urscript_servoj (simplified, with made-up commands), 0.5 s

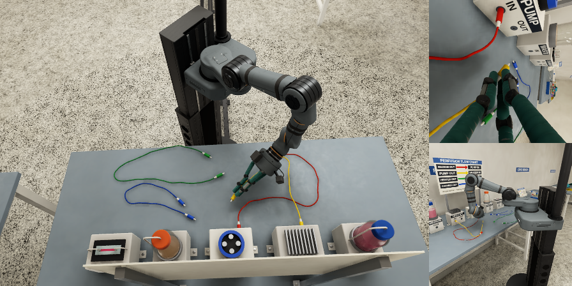R joints 15 -9 61 124 -108 68 -134, 445 -320 74, -15 -84 -52, 43 -53 73, 10. Torso joints 935. Base. Camera 668 -635 1122, -37 35 -86, 74 67 -5
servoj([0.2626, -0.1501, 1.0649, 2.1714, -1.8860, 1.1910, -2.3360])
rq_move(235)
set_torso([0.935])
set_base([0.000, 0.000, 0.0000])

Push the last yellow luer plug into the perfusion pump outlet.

servoj([0.4986, -0.2510, 1.0766, 2.3328, -2.3812, 1.2867, -2.3781])
rq_move(255)
set_base([0.000, 0.000, -0.0001])
